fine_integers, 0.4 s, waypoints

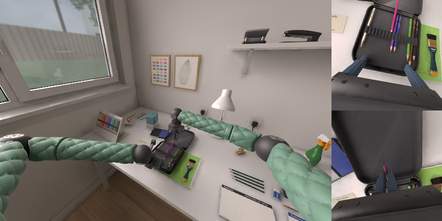R 864 39 62, 0 0 -100, -39 -92 0, 7. L 640 131 51, 52 -22 -83, -39 -92 0, 104. Base. Camera 153 15 639, 89 13 -43, 14 -99 0
86440,3874,6208,-30756,6306,40,666,63994,13108,5099,28353,-5767,8775,10354,0,0,0

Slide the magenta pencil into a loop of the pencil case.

84513,4731,5948,-30722,6304,306,0,64069,13222,4049,28479,-5722,8588,10356,-2,3,-1
